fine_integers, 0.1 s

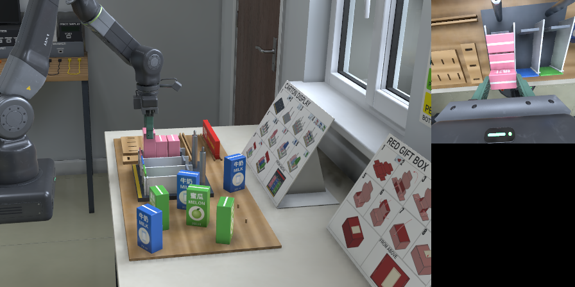R 456 138 953, 0 0 -100, -1 -100 0, 55. Base. Camera 285 -1617 1575, 20 92 -35, 98 -20 2
45609,13756,95337,-31399,111,1,5537,0,0,0

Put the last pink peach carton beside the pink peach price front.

45511,13743,92760,-31399,112,-4,4536,1,-9,-2
